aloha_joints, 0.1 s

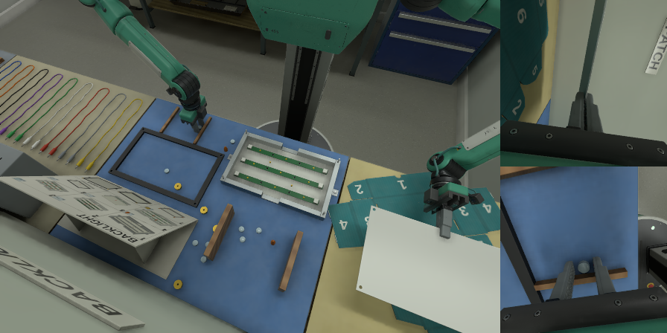R joints 55 69 -109 128 -137 62 -15, 300 -313 772, 0 0 -100, -100 1 0, 29. L joints 55 81 -122 108 -75 -71 63, 464 503 896, 100 0 0, 0 1 100, 1. Torso joints 710. Base. Camera 793 131 1549, -44 -21 -87, -38 93 -3
[0.962, 1.414, -2.131, 1.882, -1.315, -1.242, 1.106, 0.01, 0.960, 1.196, -1.908, 2.237, -2.399, 1.074, -0.257, 0.26, 0.710, 0.000, 0.000, 0.000]

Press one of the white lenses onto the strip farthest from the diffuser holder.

[0.961, 1.412, -2.131, 1.880, -1.317, -1.249, 1.108, 0.00, 0.961, 1.197, -1.908, 2.235, -2.395, 1.070, -0.264, 0.26, 0.710, 0.000, 0.000, 0.000]
